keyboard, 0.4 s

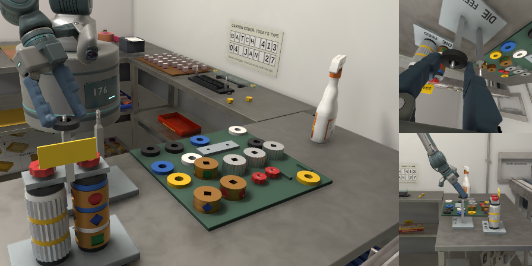R -230 281 695, 51 80 -32, 63 -9 77, 50. Camera 477, 3 41 91, 100 -7 0

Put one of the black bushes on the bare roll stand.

> f66 x11
